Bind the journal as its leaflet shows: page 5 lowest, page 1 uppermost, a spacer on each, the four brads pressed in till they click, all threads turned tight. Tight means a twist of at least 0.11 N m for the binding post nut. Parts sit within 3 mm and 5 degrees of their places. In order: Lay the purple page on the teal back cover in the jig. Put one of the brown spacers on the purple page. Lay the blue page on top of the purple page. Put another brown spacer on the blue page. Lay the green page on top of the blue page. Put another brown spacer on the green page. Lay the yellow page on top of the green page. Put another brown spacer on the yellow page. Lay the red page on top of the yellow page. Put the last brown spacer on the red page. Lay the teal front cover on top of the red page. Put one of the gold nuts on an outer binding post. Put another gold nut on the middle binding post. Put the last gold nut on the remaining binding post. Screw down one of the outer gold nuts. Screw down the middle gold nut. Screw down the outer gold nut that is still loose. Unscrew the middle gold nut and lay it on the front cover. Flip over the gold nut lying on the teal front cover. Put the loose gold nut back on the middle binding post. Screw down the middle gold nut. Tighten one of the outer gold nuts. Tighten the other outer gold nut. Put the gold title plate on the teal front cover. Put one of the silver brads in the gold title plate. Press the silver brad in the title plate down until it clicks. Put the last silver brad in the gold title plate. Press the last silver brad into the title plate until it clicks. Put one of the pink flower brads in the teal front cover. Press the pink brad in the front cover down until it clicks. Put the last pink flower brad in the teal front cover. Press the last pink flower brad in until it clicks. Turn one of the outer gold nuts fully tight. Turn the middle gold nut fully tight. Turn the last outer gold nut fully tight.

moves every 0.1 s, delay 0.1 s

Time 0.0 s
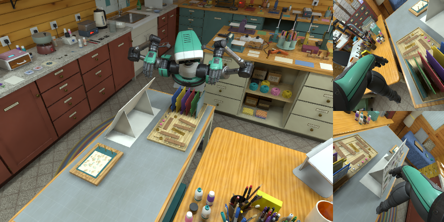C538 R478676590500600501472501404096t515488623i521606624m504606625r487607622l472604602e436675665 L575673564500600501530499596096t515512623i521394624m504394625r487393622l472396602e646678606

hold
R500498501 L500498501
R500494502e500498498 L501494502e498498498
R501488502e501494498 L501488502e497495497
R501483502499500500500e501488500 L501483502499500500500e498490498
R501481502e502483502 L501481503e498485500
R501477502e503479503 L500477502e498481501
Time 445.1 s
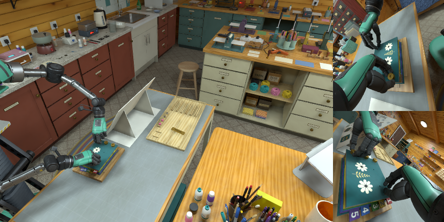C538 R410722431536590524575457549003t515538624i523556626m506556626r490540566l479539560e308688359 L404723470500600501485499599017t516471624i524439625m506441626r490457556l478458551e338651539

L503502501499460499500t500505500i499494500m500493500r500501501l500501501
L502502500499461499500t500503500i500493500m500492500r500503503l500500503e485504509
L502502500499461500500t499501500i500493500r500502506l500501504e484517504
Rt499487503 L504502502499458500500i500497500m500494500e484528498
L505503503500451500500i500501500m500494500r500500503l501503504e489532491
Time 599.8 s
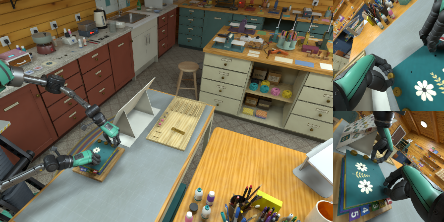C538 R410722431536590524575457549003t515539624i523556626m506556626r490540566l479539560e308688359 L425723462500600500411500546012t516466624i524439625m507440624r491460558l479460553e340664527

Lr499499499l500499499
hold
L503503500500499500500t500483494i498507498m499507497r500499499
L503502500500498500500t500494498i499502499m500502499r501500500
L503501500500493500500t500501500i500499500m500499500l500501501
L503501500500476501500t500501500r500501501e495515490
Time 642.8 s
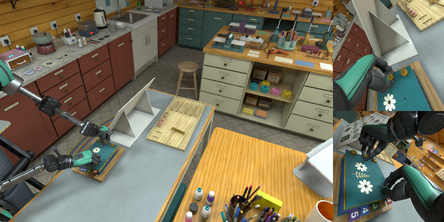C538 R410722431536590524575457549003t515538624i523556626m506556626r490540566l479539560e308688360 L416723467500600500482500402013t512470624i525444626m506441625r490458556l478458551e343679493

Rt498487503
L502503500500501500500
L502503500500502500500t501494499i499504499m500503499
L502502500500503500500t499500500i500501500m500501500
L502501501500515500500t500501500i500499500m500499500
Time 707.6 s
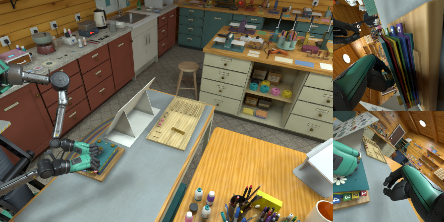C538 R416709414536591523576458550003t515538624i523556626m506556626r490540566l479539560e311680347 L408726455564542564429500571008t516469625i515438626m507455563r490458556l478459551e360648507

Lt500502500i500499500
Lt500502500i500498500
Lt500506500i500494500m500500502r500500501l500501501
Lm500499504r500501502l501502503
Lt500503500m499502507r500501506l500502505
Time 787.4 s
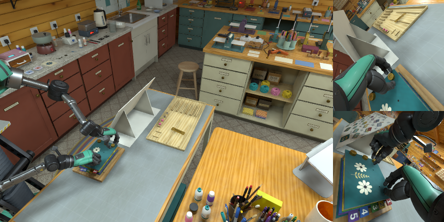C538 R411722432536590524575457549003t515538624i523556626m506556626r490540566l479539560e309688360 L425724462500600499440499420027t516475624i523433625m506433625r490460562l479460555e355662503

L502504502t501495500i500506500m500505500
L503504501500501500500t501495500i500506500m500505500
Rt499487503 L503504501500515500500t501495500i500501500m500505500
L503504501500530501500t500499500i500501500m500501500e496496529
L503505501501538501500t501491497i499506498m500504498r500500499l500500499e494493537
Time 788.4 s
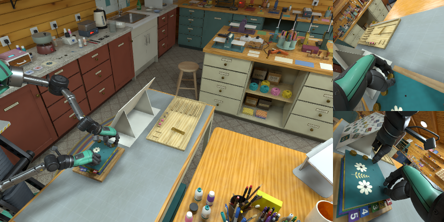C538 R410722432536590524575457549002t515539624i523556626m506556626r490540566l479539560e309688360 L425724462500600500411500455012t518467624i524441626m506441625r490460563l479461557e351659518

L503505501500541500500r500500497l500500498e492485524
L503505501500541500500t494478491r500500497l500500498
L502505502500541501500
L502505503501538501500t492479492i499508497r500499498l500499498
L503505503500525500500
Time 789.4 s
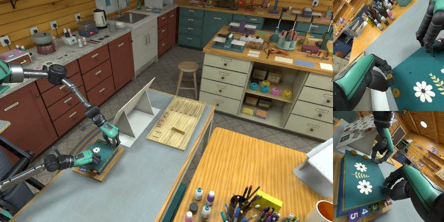C538 R410722432536590524575457549002t515539624i523556626m506556626r490540566l479539560e309687360 L425724461500600500410500543010t521466624i524442625m506440625r490459557l479459551e346651530

Rt500486503 L504502503500495500500t501500500i500501500m500501500r501500500
L503502503500480500500t500501500i500499500m500499500
L503502503500464500500t500501500i500499500m500498500e503510490
L503502502500455500500t499501499i500499499m500498499
L503502501500453499500t500502499i500498499m500498499
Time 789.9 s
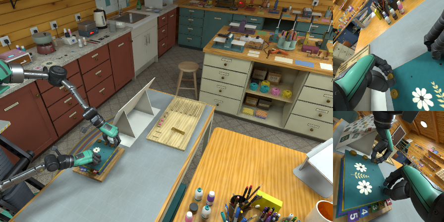C538 R411722432536590524575457549003t515538624i523556626m506556626r490540566l479539560e309687360 L425724462500600500402500519015t521469624i524440625m506438626r491459557l478458551e347653529

L503502500500452499500t497505500i499494500m500495500r499501504l500500502e512514468
L502502499499454500500t494501501i499497501m500502501r499501509l500503508
Rt499486502 L502503499500468500500t495501501i500498501
L501505500500484501500t497500500i500499500m500505500
Lm500506500
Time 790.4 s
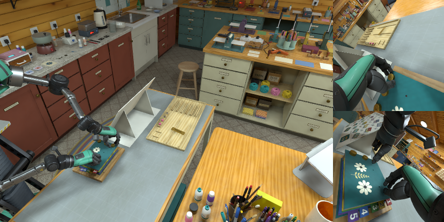C538 R411722432536590524575457549003t515538624i523556626m506556626r490540566l479539560e309687360 L425724462501600499413500450022t517472625i523435625m506437626r490460563l478461556e351659516

L502505501500501501500m500506500
L502504500500510500500t500495499i500502500m500502499
L502504500500519500500t501486497i499506499m500504497r500500498l501499499
Rt500487503 L502504500500525501500t502479494i499510498m500508495r500500497l501499497
L502504501500526501500t501479493i499509497m500510495
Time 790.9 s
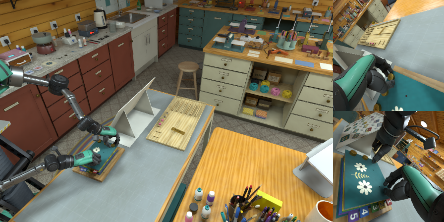C538 R411722432536590524575457549003t515538624i523556626m506556626r490540566l479539560e309687360 L425724462501600500411501454017t516470624i523436625m506441625r490460565l478461559e351659518

L503504500500526500500t500479493i499508497m500511495r500500497l501500498e496490517
L503504500500526500500t499480493i499508497r500500497l500500498
L503504499500526501500t497480493l500500498
L503504499500527501500r500500497l500500498
L503504499500527500500t494480493l500499498
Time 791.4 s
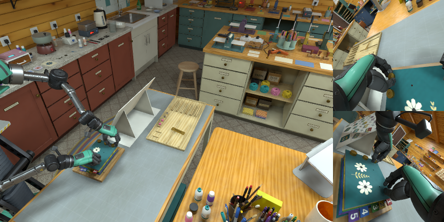C538 R410722432536590524575457549003t515538624i523556626m506556626r490540566l479539560e309688360 L425724463500600500400500495012t520468624i523439624m506443625r490460561l479460555e348655526

L503504499500527500500
L502505499500526500500t492480493r500499498l500499498
L502505499500525501500
L502505499500517501500
Rt500487503 Lt490481493i499509497m500508496r500499499l500499499
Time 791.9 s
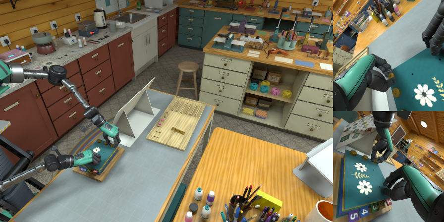C538 R411722432536590524575457549003t515538624i523556626m506556626r490540566l479539560e309688360 L425724463501600500406501533011t522467624i524438624m506444625r490459558l478459552e346651530

hold
Lt489481492r500499499
hold
L502504499t494490497i499504499m500504498
L502503499499499500500t501500500i500499500m500501500
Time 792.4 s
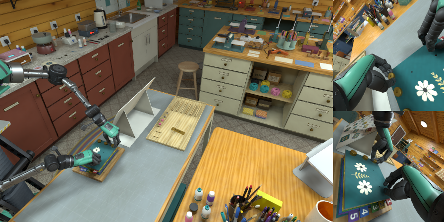C538 R410722432536590524575457549003t515539624i523556626m506556626r490540566l479539560e309688360 L425724463500600500409500542012t520467624i524439624m506443625r490458556l478458551e346651530

Rt500487502 L502502499499489500500t502501500m500499500
L502502499499472500500t501501500i500498500m500498500e502506493
L502502499499459500500t500501500i500498500m500498500
L502501499499453500500t501502500i500497500m500498500
L502501499499452500500t501503500m500497500
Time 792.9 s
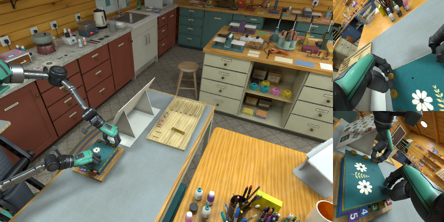C538 R411722432536590524575457549003t515538624i523556626m506556626r490540566l479539560e309687360 L425724463500600500401500512017t521470624i524436625m506440625r490458556l478458551e347653528

L502501499500452499500i500501500m500497499e514514465
L502502499500460499500t494496500i500503501m500504500r500502510l501503509
L502504499501476500500t493496501m500504501
L502505501501490501500t495496500i500504500
Rt500488503 Lt498501500i500505500m500499499
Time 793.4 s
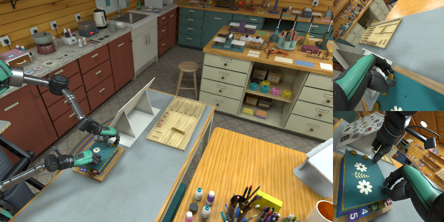C538 R411722431536590524575457549003t515538624i523556626m506556626r490540566l479539560e309688360 L425724462501600500416500446017t517470624i524437625m506440626r490460564l479461558e352659516

L502505501500505501500i500505500
L502504501500515500500t498499500i500501500m500502499
L502504501500522500500t499490497i499502498m500507498r500500499l500500499
L501504502500525501500t500482494i498506497m500510496r500500497l500500497
L502505502500526501500t501476491i498510496m499512495l501500497
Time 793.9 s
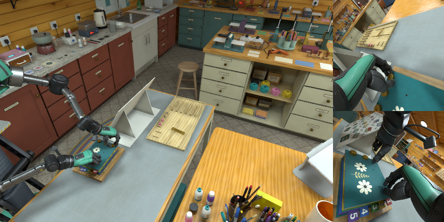C538 R411722431536590524575457549002t515539624i523556626m506556626r490540566l479539560e309688360 L425724462501600500409501458015t517470624i524440625m506440625r490460566l479461560e351658518

L502504502500527501500t500478492r500500497e495490517
L502504501500526500500r500500497l501499497e496489515
Rt500487503 L503504501500526500500t497479493
L503504501500526500500r500500497l500500498
L503504501500527501500t494480493r500500497l500500498
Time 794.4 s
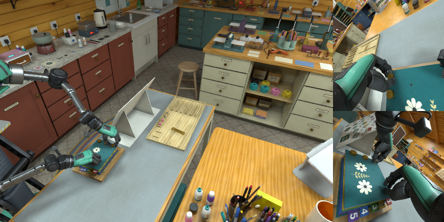C538 R411722431536590524575457549002t515539624i523556626m506556626r490540566l479539560e309687360 L425724462501600500400501499011t521467624i524441625m505443625r490460561l479460555e348654526

L502504501500526501500
L502505500500526501500t490481492i498511496m501508496r500499498l500499498
L502505500500521500500
L502505500500512500500t488481492r499499498
hold
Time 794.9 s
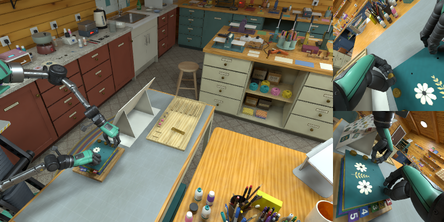C538 R411722432536590524575457549003t515539624i523556626m506556626r490540566l479539560e309687360 L425724462500600500407500537010t523466624i524440625m505443624r491459558l479460552e347651530

Lt487481492r499499499l500499499
hold
Lt493486495i498508497m500506497
L502504500500499501500t497495499i499503499m500502499
L502503500500498501500t501500500i500499500m500499500r500501500l500501501
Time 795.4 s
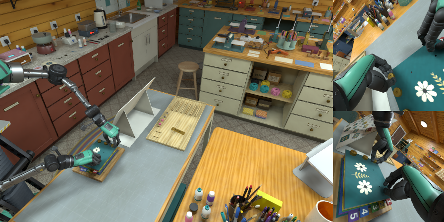C538 R411722432536590524575457549002t515539624i523556626m506556626r490540566l479539560e309687360 L425724462501600500409501542011t522467623i524440625m505443625r490458556l478459551e347650530

Lt501501500i500499500
L502502500t500502500i500498500m500498500
Rt500487502 L502496500499500500500t499502500i500498500m500498500
L501490501t498506500i500494500m500492500r500500501l501500501
L493489504t495505500m501490499r500500504
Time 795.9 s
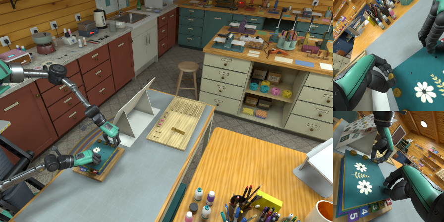C538 R411722432536590524575457549003t515538624i523556626m506556626r490540566l479539560e309687360 L425723462501600500409501540017t523470624i524437625m505440625r490459557l478460552e346650531

Rt499487503 L485494509t494504500m501493500r500501504l501501505
L478499511t495502501r500500506
L476501512t497501501
L474502512r500499503l500500502e486491518
L475502512t499500500r500500502l500500502
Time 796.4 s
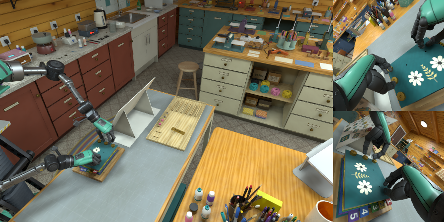C538 R411722432536590524575457549003t515538624i523556626m506556626r490540566l479539560e309687360 L415720466501600500409501540029t516475625i524432625m506431625r490460564l479461557e341648538

L475502512r500500502
L476503512500497501500t499500500
L486502508500479501500
L496502503500459501500
L502501499499447500500
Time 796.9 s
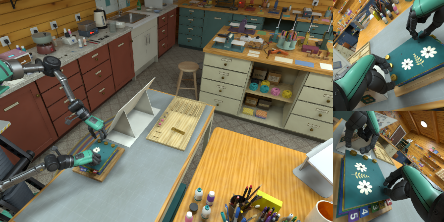C538 R410722432536590524575457549003t515538624i523556626m506556626r490540566l479539560e309688360 L403719471500600500403500524029t515475625i524432625m506431625r490460566l478461559e333645545

L503501499499444499500e522524469
L503501500500443499500
L502501500500443500500
L501503500500443501500
Rt500488503 L501503499500447501500e520521454
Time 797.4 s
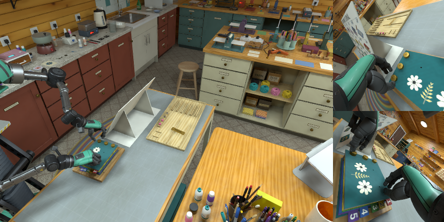C538 R411722432536590524575457549003t515538624i523556626m506556626r490540566l479539560e309687360 L403719471501600499425500434029t515475625i524432625m506431625r490460566l478461559e342656532

L501503499501465501500
hold
hold
L502502501
hold
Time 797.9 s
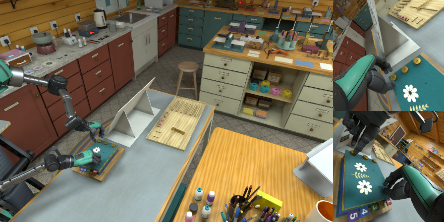C538 R411722431536590524575457549002t515539624i523556626m506556626r490540566l479539560e309687360 L403719470501600500457500410029t515475625i524432625m506431625r490460566l478461559e347662520

Rt500487502
hold
L503502500
hold
hold
L502502501
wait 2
L503506501
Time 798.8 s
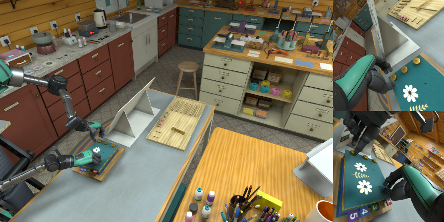C538 R411722432536590524575457549003t515539624i523556626m506556626r490540566l479539560e309687360 L404719470500600500456500410029t515475625i524432625m506431625r490460566l478461559e348662520

L503511500
L503514500
L502512500
L502508501
L502505501
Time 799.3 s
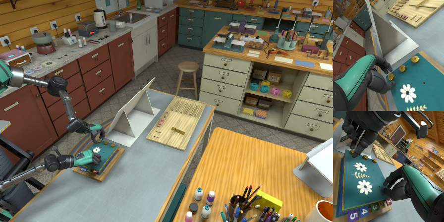C538 R411722432536590524575457549003t515539624i523556626m506556626r490540566l479539560e309687360 L404723470500600500456500410029t515475625i524432625m506431625r490460566l478461559e347663519

hold
Rt499487503 Lt500496500i500501501m500502501
Lt500494500i500503501m500504501
Lt500494500i500504500m500505500
Lt500495500i500507500m500506500
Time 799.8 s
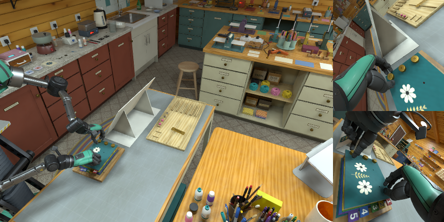C538 R411722432536590524575457549003t515539624i523556626m506556626r490540566l479539560e309687360 L404723470500600500456500410022t515471625i524434626m506434626r490460566l478461559e347663519

Rt499487502 Lt500495500i500506500m500506500
Lt500495500i500506500m500501500
Lt500498499i499502499m500502499
Lt500493498i499503499m500504498r500500499
Lt501491497i499504498m500506498r500500497l501500497
Lm500505498
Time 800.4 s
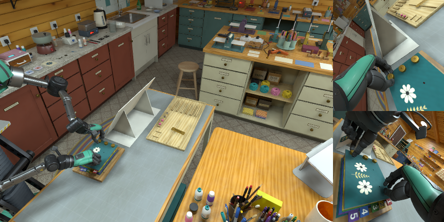C538 R411722432536590524575457549003t515538624i523556626m506556626r490540566l479539560e309687360 L404723470500600500456500410014t515468625i524439626m506438626r490460565l478461559e347663519

Li499505498m500505498r500500497
Rt500488503 Li499505499r500500497l500500498
Ll500500498
Lr500500497l500499498
hold
Lr500499497l501499498
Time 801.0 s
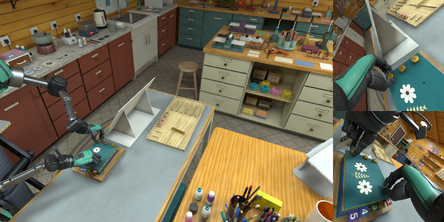C538 R411722432536590524575457549003t515538624i523556626m506556626r490540566l479539560e309687360 L404723470500600500456500410014t515467624i524440626m506438626r490460560l479460554e347663519

L502503501500501500500
L502504502500503500500l500499498
L502505502500515500500
L503504502500534501500t500491497r499499499
L503504502500550501500t500489497
L503504503500557501500i499505498m500505498r500499499e483475541
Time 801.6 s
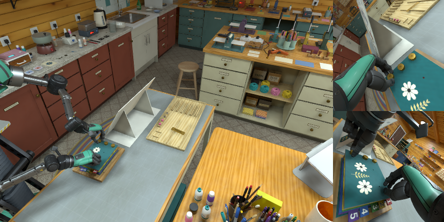C538 R411722431536590524575457549002t515539624i523556626m506556626r490540566l479539560e309687360 L404724470501600500445501417013t516467625i524440626m506439625r490459557l478459552e345661524

L502504503501558500500t498487497m500506498r500499499e481473540
L502504504501558501500t496488496e481473535
L502504504501557501500i499503499r500499499e482475529
L503505505500556501500t493489496i500502500e487476521
L503505505500552501500e494477513
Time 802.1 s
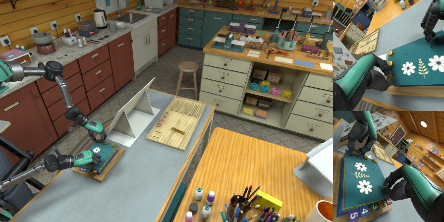C538 R410722431536590524575457549002t515539624i523556626m506556626r490540566l479539560e309688360 L403724470500600501400499507011t520466624i524442625m506439625r490457556l478458551e336649541

L503505505500544500500t491490497
Rt499487503 L504505505500537500500
L505505505500533501500
L505505505501533501500
L505505505501533501500
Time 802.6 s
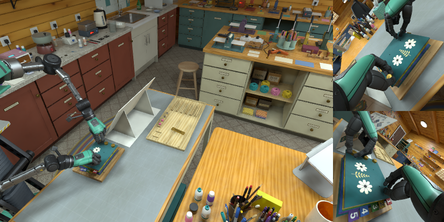C538 R410722431536590524575457549002t515539624i523556626m506556626r490540566l479539560e309687360 L403724470500600500431500572009t521464624i524443625m506439625r490457556l478458551e336641544

Rt499486503 L505506505500533501500
L505506505500537501500
L504506504500545501500
L504506503500544501500
L505506502500528501500
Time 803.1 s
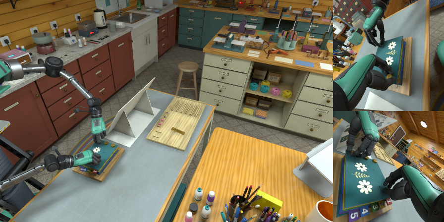C538 R410722432536590524575456549002t515539624i523556626m506556626r490540566l479539560e309687360 L403724470500600500486500599008t521464624i524443625m506439625r490457556l478458551e341644539

hold
hold
L505505502500499500500t491493498i500500499
Rt500486503 L505505502500494500500t496497499i500500499m500502499
L506505502501478500500t500501500i500500501m500499500
